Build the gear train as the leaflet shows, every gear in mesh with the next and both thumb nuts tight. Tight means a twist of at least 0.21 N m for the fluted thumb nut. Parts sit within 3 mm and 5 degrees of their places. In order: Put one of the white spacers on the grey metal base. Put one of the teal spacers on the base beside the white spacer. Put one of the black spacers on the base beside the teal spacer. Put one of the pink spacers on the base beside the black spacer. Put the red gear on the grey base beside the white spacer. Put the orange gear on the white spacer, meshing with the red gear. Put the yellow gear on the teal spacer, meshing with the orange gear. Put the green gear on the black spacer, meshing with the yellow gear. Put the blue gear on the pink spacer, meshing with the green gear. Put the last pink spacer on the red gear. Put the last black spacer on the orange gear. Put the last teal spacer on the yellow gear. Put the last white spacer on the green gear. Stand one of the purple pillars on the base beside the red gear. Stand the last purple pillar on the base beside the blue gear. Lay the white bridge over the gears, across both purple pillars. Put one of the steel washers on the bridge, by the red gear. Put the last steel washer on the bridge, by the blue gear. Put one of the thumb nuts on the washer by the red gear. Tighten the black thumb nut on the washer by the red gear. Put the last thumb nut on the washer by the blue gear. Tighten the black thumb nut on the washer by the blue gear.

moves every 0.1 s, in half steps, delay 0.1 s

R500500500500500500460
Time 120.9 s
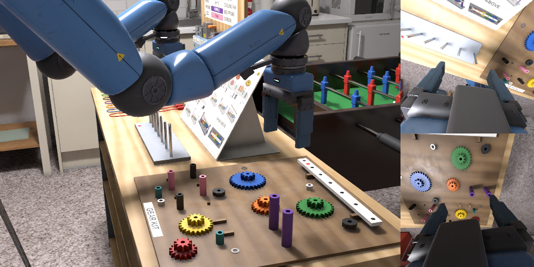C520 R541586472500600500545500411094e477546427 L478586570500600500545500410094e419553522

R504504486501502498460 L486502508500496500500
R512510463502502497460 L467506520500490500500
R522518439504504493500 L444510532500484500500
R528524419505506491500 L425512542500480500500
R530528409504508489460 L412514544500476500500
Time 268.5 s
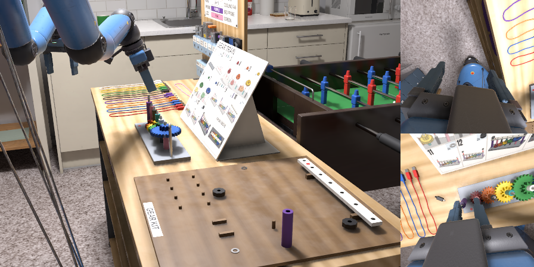C520 R461600630533594508521501402028e430551547 L372599689501600500595499468094e365563613

R544502400
R546502399
R546500399
R546500399
R544502397
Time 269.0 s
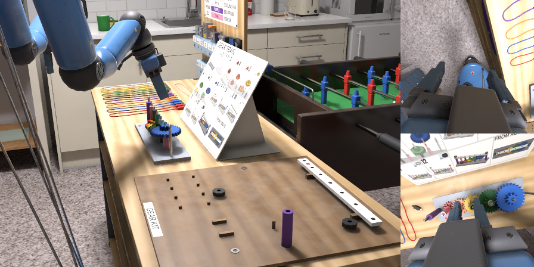C520 R472600604533594508522500402028e431562524 L373599689501600500595499468094e365563613

R544502397500500500500
R544500400
R544500400
R546502399498500499500
R544502400
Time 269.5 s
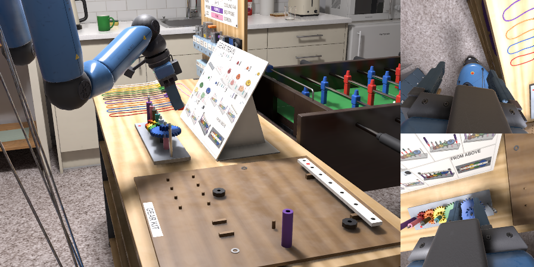C520 R486600573533594508522501402028e426567501 L373599689501600500595499468094e365563613

R544504400
R544504400
R544504400498500499500
R546504402
R546506399
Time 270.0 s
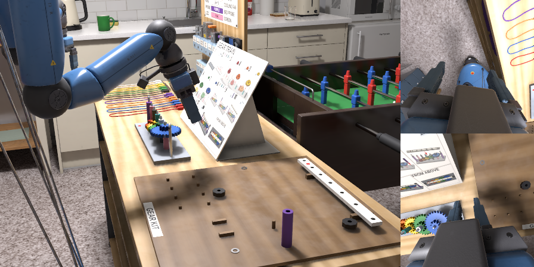C520 R497601548533594508523501403028e419567493 L372599689501600500595499468094e365563613

R546506399498498499500
R546506399
R547506400
R547506400
R546504399
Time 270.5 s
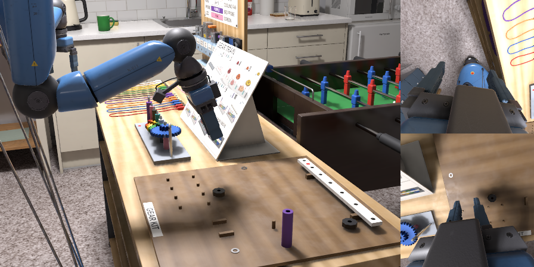C520 R510603518533594509524500403028e416567494 L372599689501600500595499468094e365563613

R546504399
R546506399
R548504398500500500500
R548504398
R546506399
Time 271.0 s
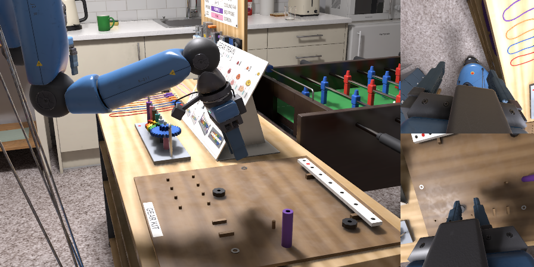C520 R523604490533594509524501403028e428567495 L372599689501600500595499468094e365563613

R546506399
R547504397
R546504399
R546504402498498499500
R539502414
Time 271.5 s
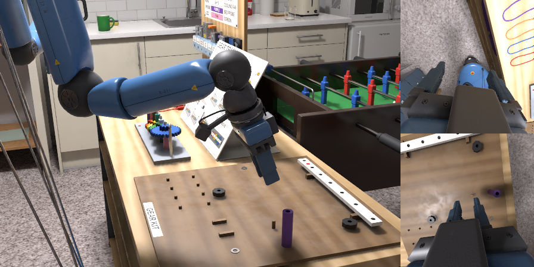C520 R534605465533594509524501403028e441565488 L373599689501600500595499468094e365563613

R530500435
R518500461
hold
hold
R499500502
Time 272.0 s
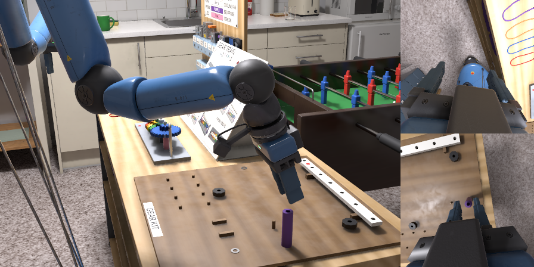C520 R541606450533594509525500403028e451562481 L373599689501600500595500468094e365563613

R500500500
R500510500
R500526500
R498540499
R497544500
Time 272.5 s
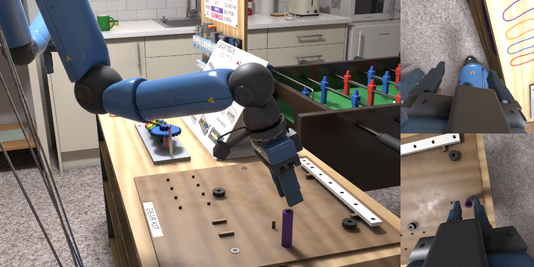C520 R541609450533594509525500403028e450562481 L373599689501600500595500468094e365563613

R497538500
R500528500
R500518500
R500510500
hold
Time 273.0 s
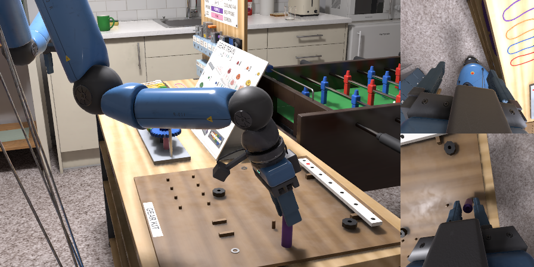C520 R540618450533594509525500403028e450562481 L373599689501600500595500468094e365563613

hold
R500498500500500500471
R500500500
hold
hold
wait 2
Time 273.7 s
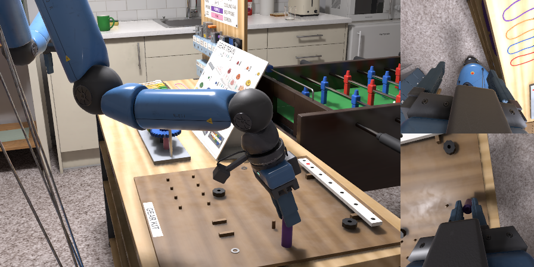C520 R541618450533594509525500403019e450562481 L373599689501600500595500468094e365563613

hold
hold
R499474502
R498452503
R493450512500498500500
R487460523500494500500
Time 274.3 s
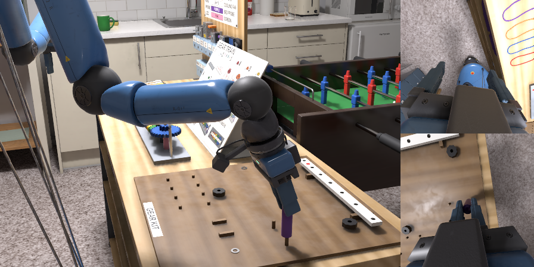C520 R540611451534594509525500403019e449562482 L373599689500600500595500468094e365563613

R476470544500490500500
R464478566502486501500
R456480583502482501500
R449480592500478500500
R445482597500478500500
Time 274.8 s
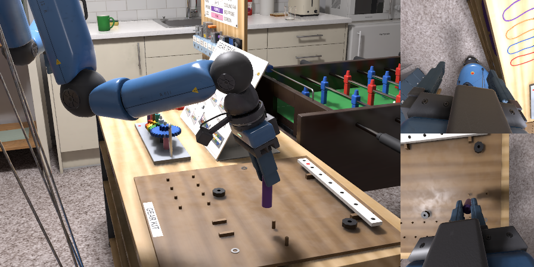C520 R531604467532594513537500407019e441565488 L373599689500600500595500468094e365563613

R447482598502478501500
R447482598502478501500
R448484596502478501500
R448484596502476501500
R447482598500476500500
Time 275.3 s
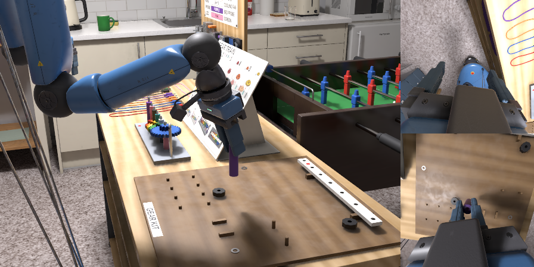C520 R516599494528594519555500417019e426567495 L373599689500600500595500468094e365563613

R447482598501478498500
R447482598503478500500
R447482598502478501500
R447482598502478501500
R447482598502478501500
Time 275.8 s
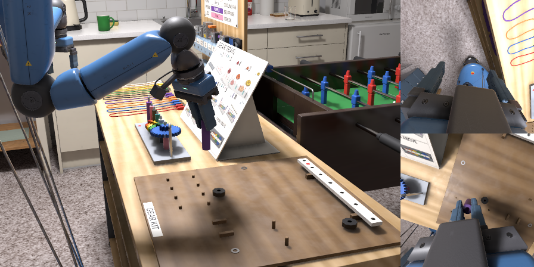C520 R502594521524594523571499430019e414567494 L372599689500600500595500468094e365563613

R447482598502478501500
R447482598503478500500
R447482598503478500500
R447482598502476501500
R449486592502478501500
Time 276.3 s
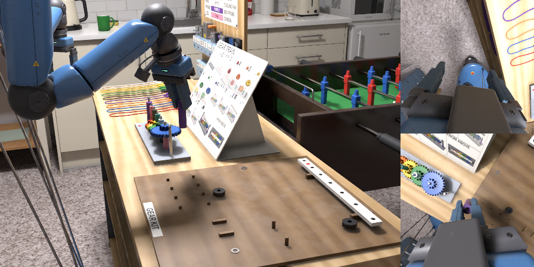C520 R487589547519594528584499446019e414567490 L372599689500600500595500468094e365563613

R460492575502484501500
R471500554502488501500
R485502529
R495500509502498501500
hold
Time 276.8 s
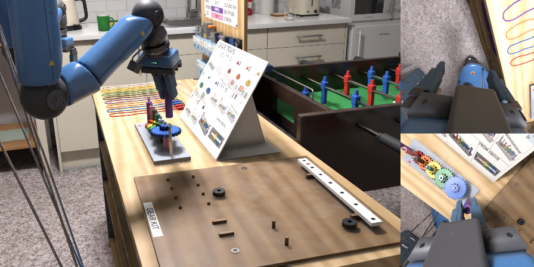C520 R478588562515594531590500456019e419567492 L373599689500600500595500468094e365563613

hold
R503514500
R503526500
R501528498
R498526499
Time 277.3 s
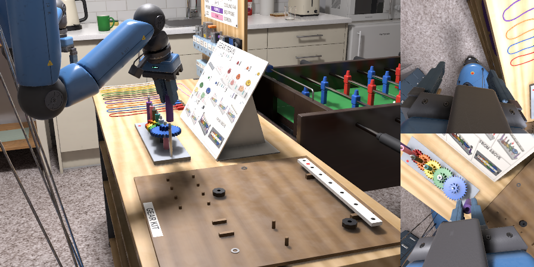C520 R479592562515594531590500456019e418567491 L373599689501600500595500468094e365563613

R498536499
R500552500
R500560500
R500564500
R500564500
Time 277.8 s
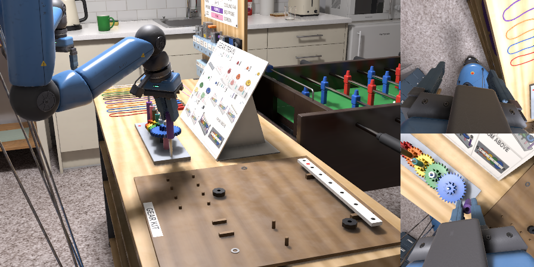C520 R479607562515594531590500456019e415567488 L372599689501600500595500468094e365563613

R500558500
R500542500
R500526500
R500512500
hold
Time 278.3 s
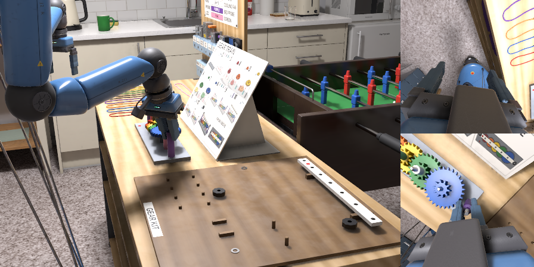C520 R479617562515594531590500456019e414566487 L373599689501600500595500468094e365563613

hold
R500502500500500500514
R500502500500500500510
hold
hold
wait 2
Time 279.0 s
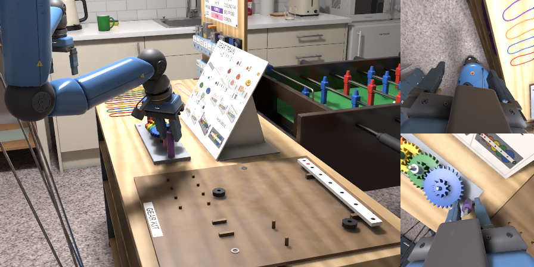C520 R479617561515594531590500456032e414566487 L373599689501600500595500468094e365563613

R500486500
R502462501
R503444500
R504436498500498500500
R511442493499496502500
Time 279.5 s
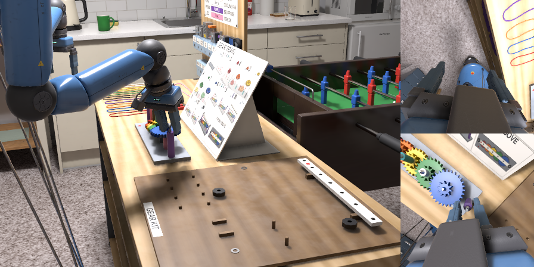C520 R479608562515594531590500456029e415567488 L372599689501600500595499468094e365563613

R520460488499496502500
R534476479496492502510
R556488467493488502500
R573494455492484504500
R583498448492482504500
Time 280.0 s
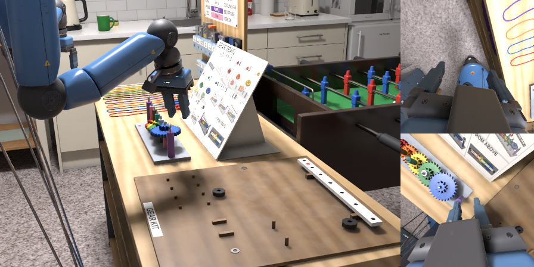C520 R487600557512595529593500462035e419567493 L372599689501600500595499468094e365563613

R588498445490482503500
R590498446489482501500
R590498446489482501500
R588498445490482500500
R588496445490480500500
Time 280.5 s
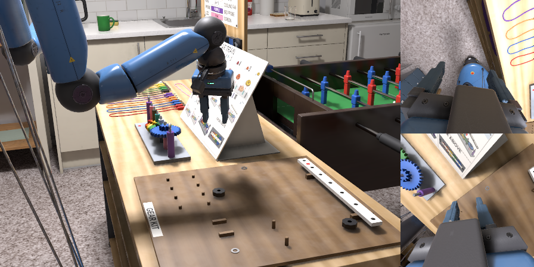C520 R514599540504597522598501481039e441565502 L373599689501600500595499468094e365563613

R588496445490480500500
R590496446490482500500
R590498446490482500500
R591498444488482499500
R590496446488482499500
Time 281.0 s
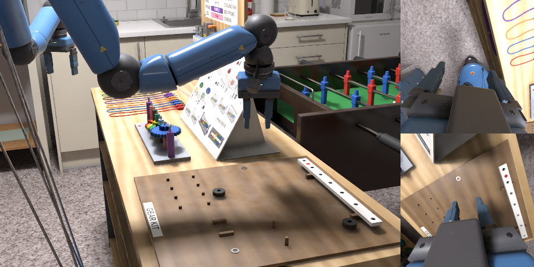C520 R538599525499599514600501499039e464557503 L373599689501600500595499468094e365563613

R588496445490482497500
R591496444490482497500
R590496446490482497500
R589496447490482497500
R577498453492484497500
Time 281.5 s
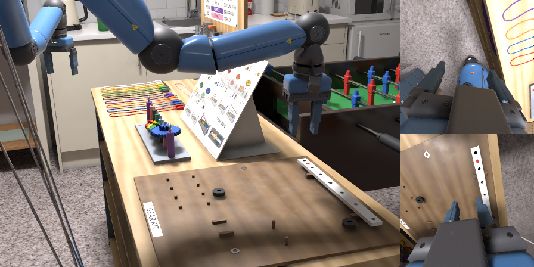C520 R563598510499600504599501517039e487541500 L373599689501600500595499468094e365563613

R559498467494488498500
R535498481495492496500
hold
hold
hold
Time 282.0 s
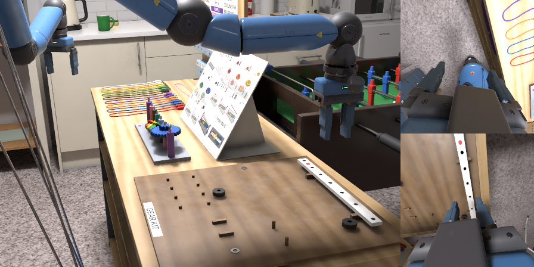C520 R574598503500600500597500525039e494532499 L373599689500600500595500468094e365563613

R502500501
hold
hold
R500504500 L500504500
R498516499e501514498 L500516500e500516500
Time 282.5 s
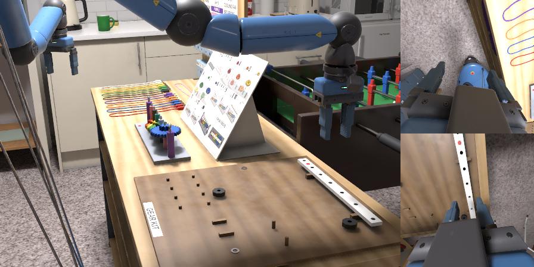C520 R574598504500600500597500525039e494532499 L373599689500600500595500468094e365563613

R498530499e501532498 L498532499e500532500
R498544499e503540500 L498544499e498542499
R502550501e503538500 L500548500e500542497
R500546500e503538500 L502546501e500542500
R500540500e500540500 L500540500e500540500
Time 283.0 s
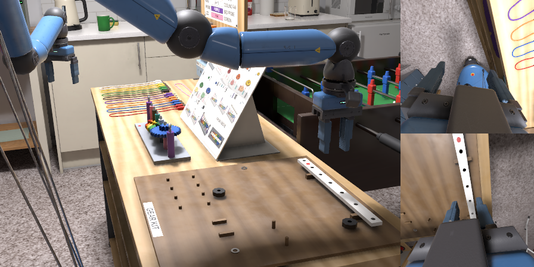C520 R574609503500600500597500525039e495542499 L372610689501600500595499468094e365573612

R500536500500500500500e500538500 L500536500e500540500
R500536500e500540500 L498536499e500540500
R500528500e498542499 L500528500e500540503
Re497530500 L500512500e500526503
hold
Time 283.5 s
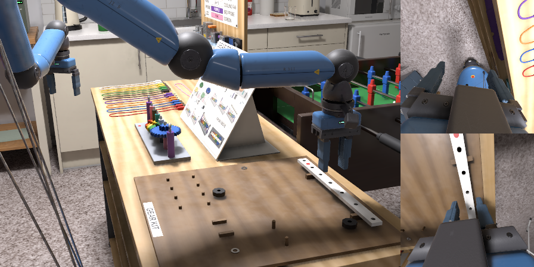C520 R574618503500600500597500525039e494552499 L373619689501600500595500468094e365583613

hold
hold
hold
R502516494
R506534489
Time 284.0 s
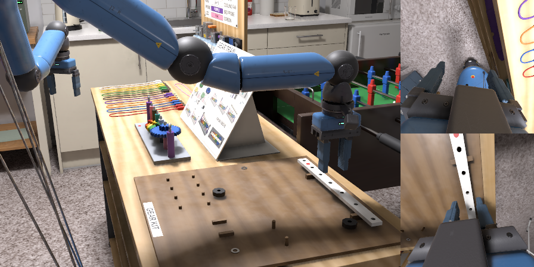C520 R574618503500600500597500525039e495551499 L372619689501600500595499468094e365583613

R505544491
R504544495 L500500500
R501536498
R500524500
R500514500
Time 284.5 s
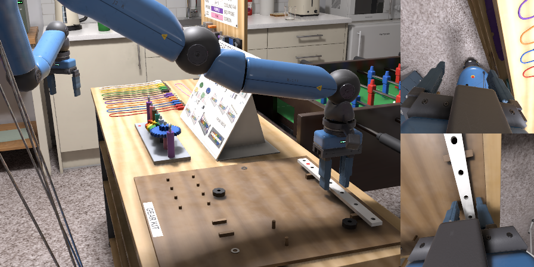C520 R575629502500600500597500525039e499545499 L373619689501600500595500468094e365583613

R500506500
hold
R498502499500500500461
hold
hold
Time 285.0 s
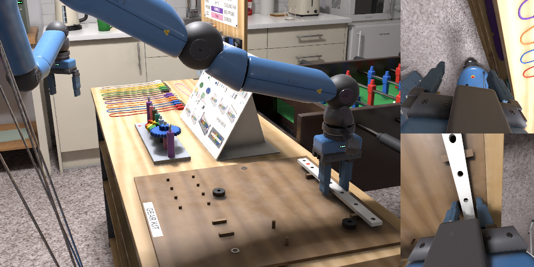C520 R575630502500600500597500525039e500544499 L373619689501600500595500468094e365583613

hold
hold
hold
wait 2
R500496500e503492500 L500496500
R500484500e503480500 L500484500e500484500
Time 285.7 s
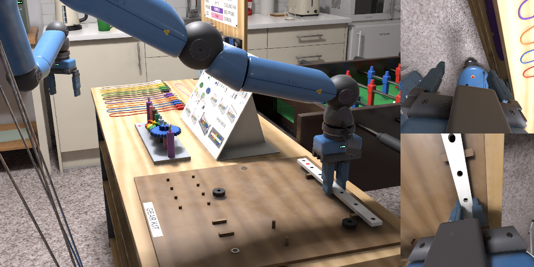C520 R575630502500600500597500525023e500544498 L373619689501600500595500468094e365583613

R500468500e500468500 L500470500e500470500
R500454500e497466500 L498458499e500460500
R498446499e490472500 L498448499e500458503
R497448500e493470499 L498450499e500458503
R498454499e498462499 L500454500e500458503
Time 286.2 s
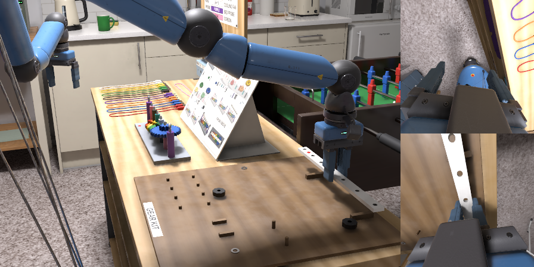C520 R575621502500600500597500525023e499537498 L373609689501600500595500468094e365575613

R500458500e500458500 L500458500e500458500
R500460500e503456500 L500460500e500458500
R500460500e502456501 L500460500e500458500
R500460500e503454500 L500462500e500460500
R500470500e510444500 L498472499e500460497
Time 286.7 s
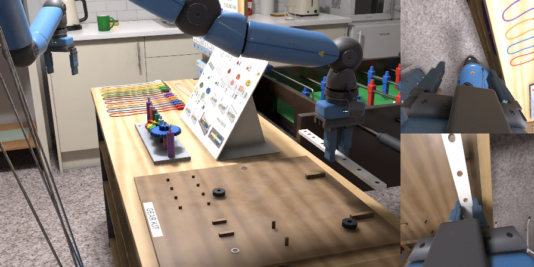C520 R575608502500600500597500525023e499524498 L373596689500600500595500468094e365561613

R500484500e510460500 L498486499e500476497
hold
R500500500
hold
hold
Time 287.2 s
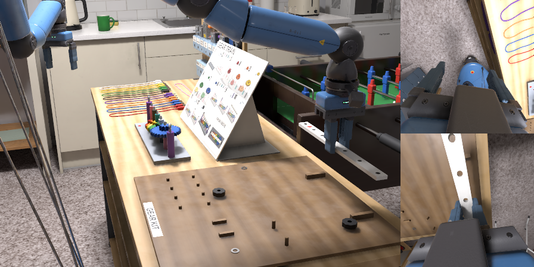C520 R575605502500600500597500525023e500519499 L372594689501600500595499468094e365558613

R484498501
R468498503
R459498504
R451496505
R431498510
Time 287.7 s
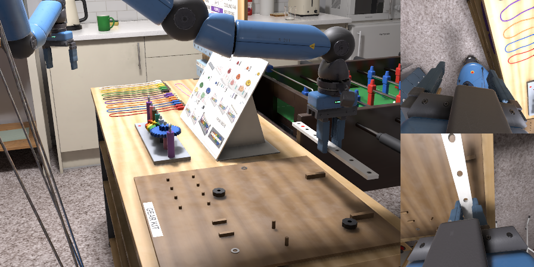C520 R570605502500600500597500525023e491531499 L373594689500600500595500468094e365558613

R415498515
R404496522
R397496529
R395496538
R399496546
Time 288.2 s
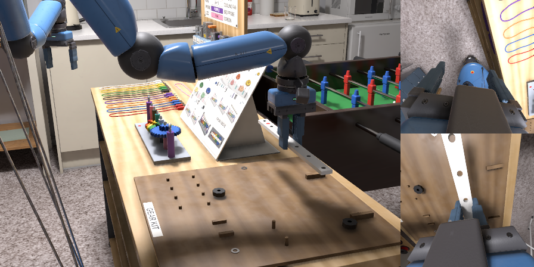C520 R544604508501600500597499525023e462553500 L373594689500600500595500468094e365558613

R402498551500498503500
R406498556
R409496561
R413496567
R416496572
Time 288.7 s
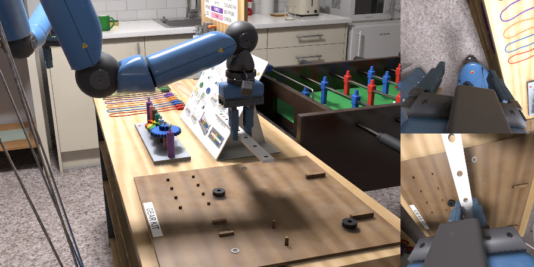C520 R518603523500600500597500526023e441560501 L373594689500600500595500468094e365558613

R421496576
R423498580
R426498582502498501500
R431496586
R433496587
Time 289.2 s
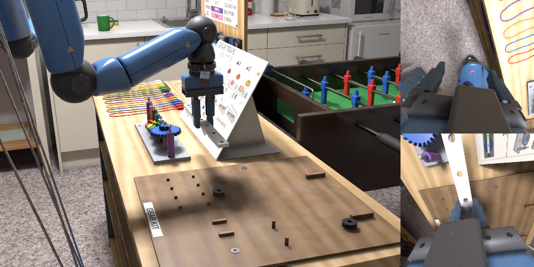C520 R499602542500600500596500526023e432561501 L372594689500600500595500468094e365558613

R433496590
R433498590
R435498591
R437500591
R436500592502498501500
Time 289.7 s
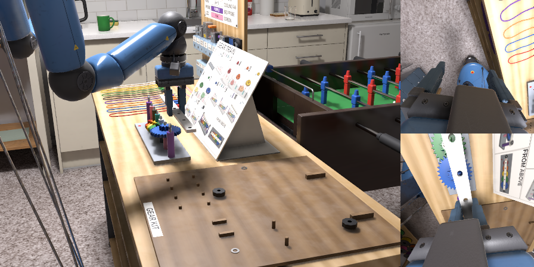C520 R479601568500600500596500527023e432561508 L372594689500600500595500468094e365558613

R436500592
R439500589
R441502583
R451506566
R464508546
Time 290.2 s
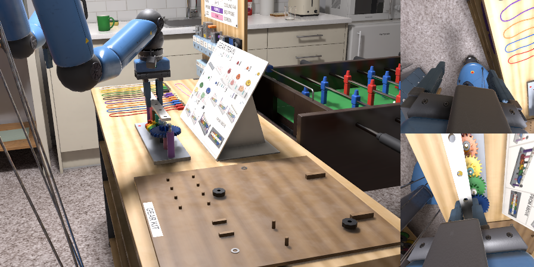C520 R464601589500600500596500527023e432559518 L372594689500600500595500468094e365558613

R482506524
hold
hold
hold
R519504505
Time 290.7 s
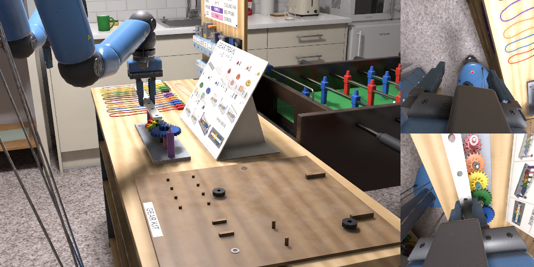C520 R459603596500600501596500527023e432558521 L373594689501600500595500468094e365558613

R537508511498498499500
R537510511
R528512509
R516514505
R504516501
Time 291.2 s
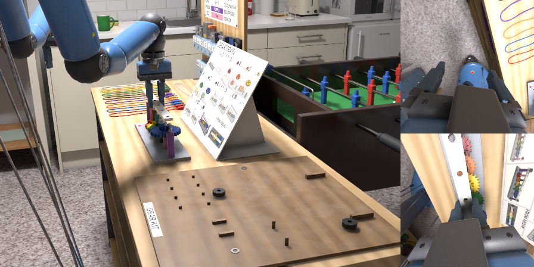C520 R467605598500600500596500528023e435556525 L373594689501600500595500468094e365558613

R498522499
R498528499
R500528500
R500526500
R498516499
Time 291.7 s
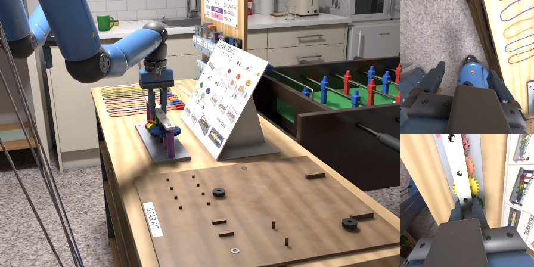C520 R467612598500600501596500528023e435556525 L372594689501600500595499468094e365558613

hold
R498502499
hold
R498502499500498500515
R498502499500498500511
hold
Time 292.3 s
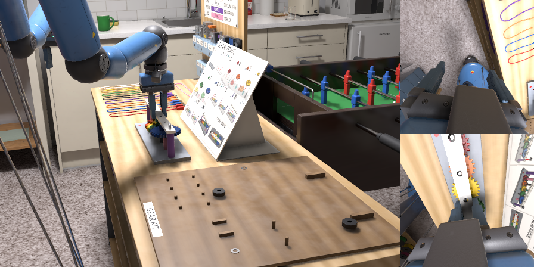C520 R467614598501600500596500528023e435556525 L372594689501600500595500468094e365558613

hold
R500500500
hold
R500496500
R501478498
R502458494500502500500
